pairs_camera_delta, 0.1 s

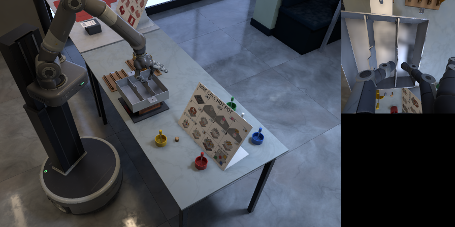R -146 -216 1855, 11 64 76, 85 -45 25, 14, tips 0 -20 176, 30 124 157, 0 18 178, -30 124 158. Base. Camera 2199, 0 -69 -73

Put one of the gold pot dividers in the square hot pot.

position x=+1 y=-28 z=-1 rotation rx=+0.0 ry=-0.1 rz=+0.1 grip=+1 thumb thumb_x=+0 thumb_y=-1 thumb_z=+0 index index_x=+0 index_y=+0 index_z=+0 middle middle_x=+0 middle_y=+0 middle_z=+0 ring ring_x=+0 ring_y=+0 ring_z=+0 | base forward=+0 left=+0 turn_left=+0.0
